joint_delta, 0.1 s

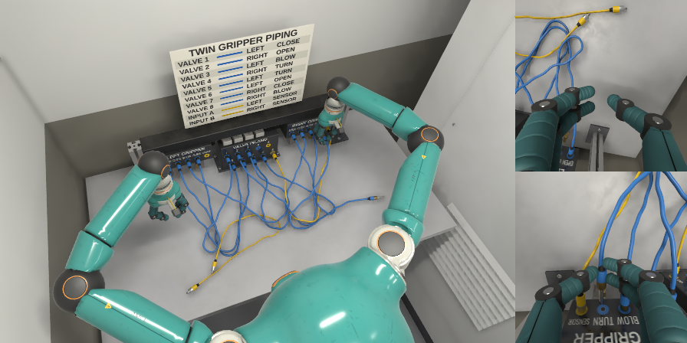R joints 111 88 -84 83 104 -90 -59, 536 -429 135, -1 0 -100, 21 98 0, 6, tips 0 -12 145, 12 10 147, -12 12 146. L joints 123 67 -77 99 108 -96 -30, 504 175 202, 1 0 -100, 0 100 0, 15, tips 0 17 146, 12 -16 146, -12 -15 147. Torso joints 406. Base. Camera -44 247 1128, 48 -32 -82, -53 -85 2

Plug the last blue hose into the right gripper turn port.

R499483502469497494471494t500515493i500489495m500488495 L500500500501500500500500t500501500i500499500m500500500 B500500500
